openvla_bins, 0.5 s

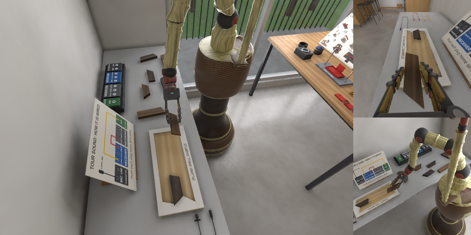R -15 14 1094, 10 99 -2, -99 10 -14, 48. Base. Camera 960, 0 -64 -77

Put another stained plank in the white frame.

123 205 73 127 126 126 75 128 128 128
